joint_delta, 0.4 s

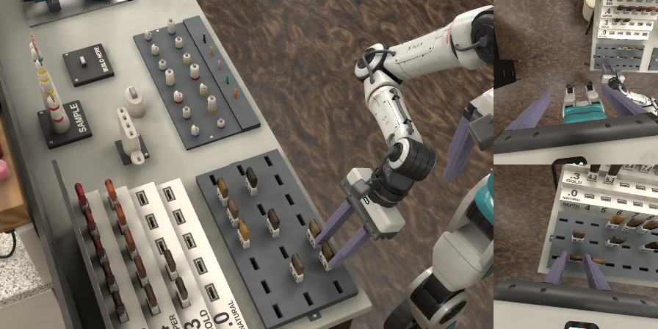R joints 7 42 -39 138 11 -98 63, 379 -222 851, 49 -9 -87, -18 -98 0, 43. L joints 145 8 -104 72 143 -103 64, 372 12 1298, 0 0 -100, 0 -100 0, 128. Torso joints 400. Camera 869 206 1991, -33 -48 -81, -83 56 1

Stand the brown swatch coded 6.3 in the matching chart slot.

R477509474463465562512460
